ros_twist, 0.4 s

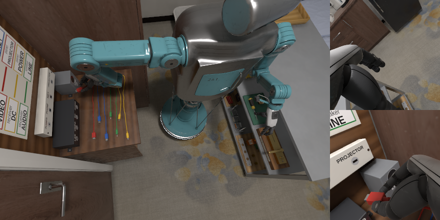R -48 -691 151, 30 -81 -50, -94 -35 0, 7, tips 15 31 124, 15 62 125, 7 45 63. L 336 239 127, -6 0 -100, -100 0 6, 96, tips 15 12 123, 21 -106 124, 4 -106 125. Base. Camera 466 -368 994, -33 12 -94, 21 98 5

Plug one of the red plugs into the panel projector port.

right_twist: {linear: {x: -0.098, y: -0.137, z: 0.076}, angular: {x: -0.01, y: 0.00, z: -0.78}}
right_gripper: {position: 0.000}
right_thumb: {thumb_x: 0.000, thumb_y: 0.000, thumb_z: 0.000}
right_index: {index_x: 0.000, index_y: 0.000, index_z: 0.000}
right_middle: {middle_x: 0.000, middle_y: 0.000, middle_z: 0.000}
left_twist: {linear: {x: 0.000, y: 0.000, z: 0.000}, angular: {x: 0.00, y: 0.00, z: 0.00}}
left_gripper: {position: 0.096}
left_thumb: {thumb_x: 0.000, thumb_y: 0.000, thumb_z: 0.000}
left_index: {index_x: 0.000, index_y: 0.000, index_z: 0.000}
left_middle: {middle_x: 0.000, middle_y: 0.000, middle_z: 0.000}
cmd_vel: {linear: {x: 0.000, y: 0.000}, angular: {z: 0.000}}
